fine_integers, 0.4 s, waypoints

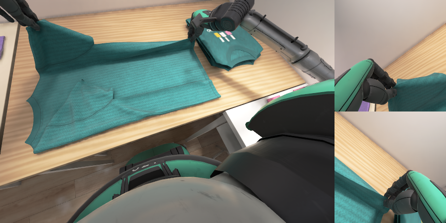R 574 -314 62, 25 1 -97, 97 1 25, 0, tips 15 38 125, 20 54 126, 4 52 127, -13 47 122, -28 49 110. L 601 195 168, 28 1 -96, -96 -1 -28, 0, tips 14 -36 125, 21 -50 125, 4 -49 126, -12 -48 121, -27 -49 109. Base. Head -20 56. Camera 154 -24 388, 33 -19 -92, -33 -94 7
57449,-31400,6188,20735,21023,2727,0,1521,3785,12536,2044,5375,12640,418,5179,12713,-1270,4684,12159,-2767,4937,10954,60083,19463,16846,-20739,20591,-2896,0,1416,-3644,12503,2067,-5012,12548,428,-4901,12613,-1217,-4756,12117,-2730,-4882,10929,0,0,0,-3491,9782

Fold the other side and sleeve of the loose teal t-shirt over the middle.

57261,-31333,6188,20743,21028,2735,0,1697,5917,11733,1973,4086,12136,473,4282,12257,-1264,4848,12147,-2770,4971,10952,59263,19542,17046,-20730,20605,-2850,0,1672,-5700,11764,1970,-3914,12180,472,-4257,12280,-1216,-4740,12109,-2796,-4988,10920,-3,-25,-5,-3493,9782
